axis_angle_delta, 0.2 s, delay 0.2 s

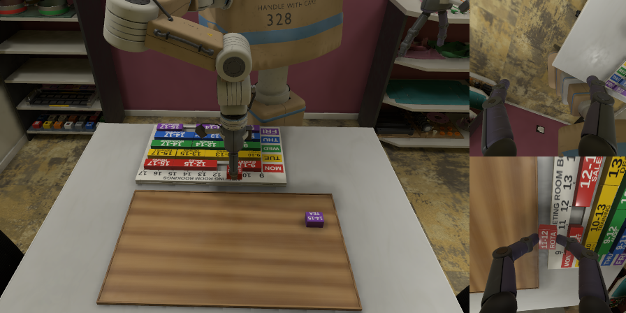R 318 -318 73, -8 5 -100, -86 50 9, 24, tips 0 -21 145, 0 20 146. L 339 241 292, 0 0 -100, 0 -100 0, 126, tips 0 75 146, 0 -74 147. Base. Camera 915 -644 661, -68 37 -63, 48 88 0

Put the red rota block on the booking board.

right position: -7.0 0.8 -0.7; rotation: 0.51 0.86 0.01 3.1; gripper: 0.9; thumb: 0.0 1.6 -0.5; index: 0.0 -2.2 -0.9
left position: 0.0 0.0 0.0; rotation: 1.00 0.00 0.08 0.1
base: 0.0 0.0 0.0
